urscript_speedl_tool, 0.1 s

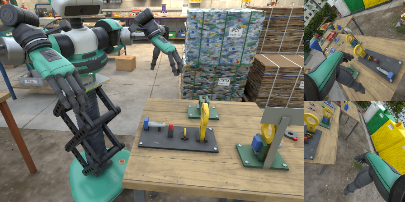R -221 235 441, 0 100 0, 82 0 -57, 96, tips 15 -12 123, 21 106 124, 4 106 125, -13 107 122, -28 104 102. L 47 266 743, 0 100 0, -82 0 57, 96, tips 15 12 123, 21 -106 124, 4 -106 125, -13 -107 122, -28 -104 102. Base. Camera 537, -1 49 87, 100 1 0

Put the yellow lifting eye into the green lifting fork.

speedl(in_tool([0.000, 0.000, 0.000, 0.00, 0.00, 0.00]), a=5) # right
rq_move(0) # right
set_thumb([0.000, 0.000, 0.000]) # right
set_index([0.000, 0.000, 0.000]) # right
set_middle([0.000, 0.000, 0.000]) # right
set_ring([0.000, 0.000, 0.000]) # right
set_little([0.000, 0.000, 0.000]) # right
speedl(in_tool([-0.003, 0.003, -0.003, 0.00, 0.00, 0.00]), a=5) # left
rq_move(0) # left
set_thumb([0.000, 0.000, 0.000]) # left
set_index([0.000, 0.000, 0.000]) # left
set_middle([0.000, 0.000, 0.000]) # left
set_ring([0.000, 0.000, 0.000]) # left
set_little([0.000, 0.000, 0.000]) # left
set_base([-0.035, 0.172, -0.51])
